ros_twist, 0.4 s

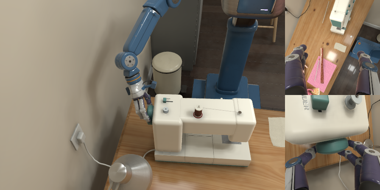R 729 -404 239, 38 38 -84, 92 -3 40, 60, tips 0 -45 145, 12 44 147, -12 19 143. L 565 209 552, 31 -30 -90, -91 -38 -19, 126, tips 0 75 145, 12 -74 147, -12 -74 147. Camera 1339 -217 1099, -62 -20 -76, -21 97 -9

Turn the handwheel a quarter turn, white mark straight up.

right_twist: {linear: {x: -0.004, y: 0.003, z: -0.007}, angular: {x: 0.07, y: -0.68, z: 0.01}}
right_gripper: {position: 0.050}
right_thumb: {thumb_x: 0.000, thumb_y: -0.036, thumb_z: 0.006}
right_index: {index_x: 0.000, index_y: 0.028, index_z: 0.004}
right_middle: {middle_x: 0.000, middle_y: 0.031, middle_z: 0.004}
left_twist: {linear: {x: 0.000, y: 0.000, z: 0.000}, angular: {x: 0.00, y: 0.00, z: 0.00}}
left_gripper: {position: 0.126}
left_thumb: {thumb_x: 0.000, thumb_y: 0.000, thumb_z: 0.000}
left_index: {index_x: 0.000, index_y: 0.000, index_z: 0.000}
left_middle: {middle_x: 0.000, middle_y: 0.000, middle_z: 0.000}
